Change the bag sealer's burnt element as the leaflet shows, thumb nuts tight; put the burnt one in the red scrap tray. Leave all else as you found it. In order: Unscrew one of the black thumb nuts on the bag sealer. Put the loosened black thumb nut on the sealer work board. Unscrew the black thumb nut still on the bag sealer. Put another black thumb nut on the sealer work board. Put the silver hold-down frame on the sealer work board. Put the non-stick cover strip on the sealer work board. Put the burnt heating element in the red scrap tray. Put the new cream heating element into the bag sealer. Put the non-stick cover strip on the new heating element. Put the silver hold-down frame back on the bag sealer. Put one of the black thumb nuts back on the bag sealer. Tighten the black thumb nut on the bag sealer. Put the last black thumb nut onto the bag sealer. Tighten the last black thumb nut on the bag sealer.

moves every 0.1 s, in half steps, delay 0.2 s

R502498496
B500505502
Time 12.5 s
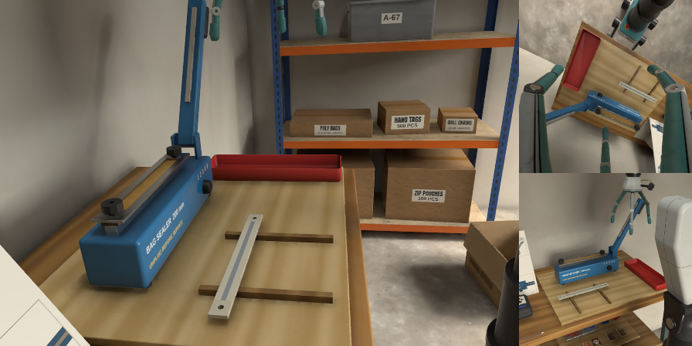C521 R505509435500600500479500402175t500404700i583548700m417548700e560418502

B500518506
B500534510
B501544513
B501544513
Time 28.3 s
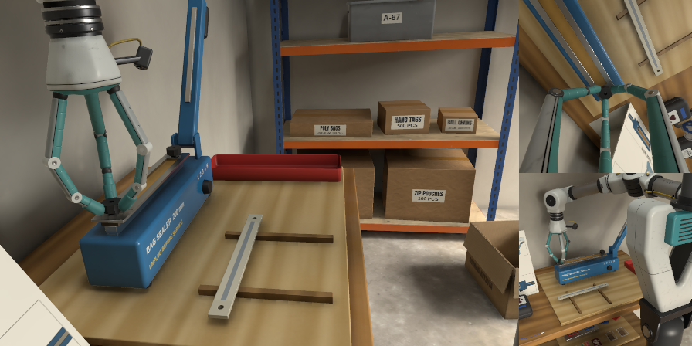C521 R450555374500600500553500415020t500483698i514509698m486507698e517461429

R502496496500350500500t500526490i471480485m532483485
R502496498500348500500m531484485
R502496498500348500500t500527490i471479485m531483485
R502496498500348502500
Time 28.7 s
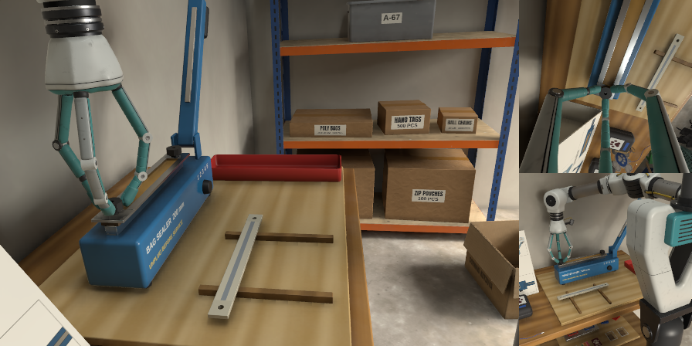C521 R450555374501600500599499486019t500484698i514509698m487508698e517462430

R502496498500350502500
R502496498500350502500t500525491i472479486m530483486
R502496498500350500500e500506498
R502496496500348500500t500524491i473479486m529484486
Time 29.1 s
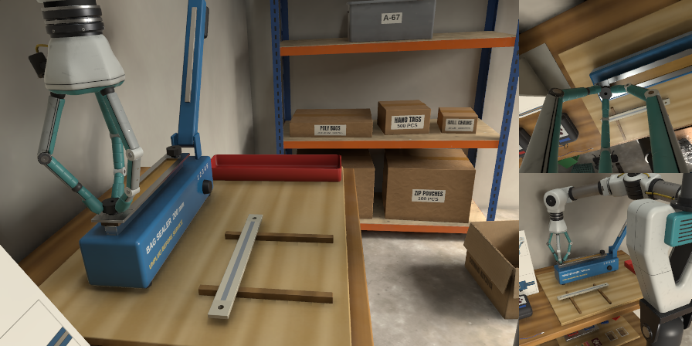C521 R450555374500600500574500567019t500484698i514509698m487508698e517464431

R502496496500348500500i474480486
R502496496500348500500
R502496496500350500500
R500496496500350500500i473479486m530484486
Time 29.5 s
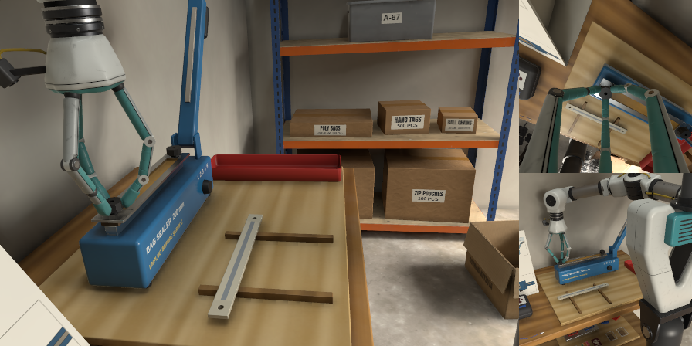C521 R450555374500600500495500600020t500484698i514509698m486508698e517465431

R500496496500350500500
R502496496500348500500
R502496496500348500500
R502496496500356500500
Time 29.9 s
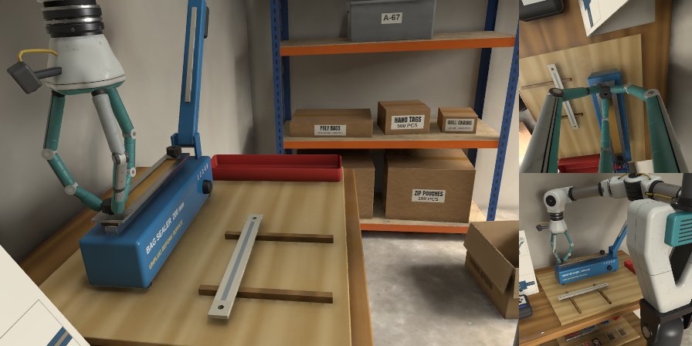C521 R450555374500600500420500560020t500484698i514509698m486508698e517466431

R502496496500398500500
Ri473478486
R502496496500482500500
hold
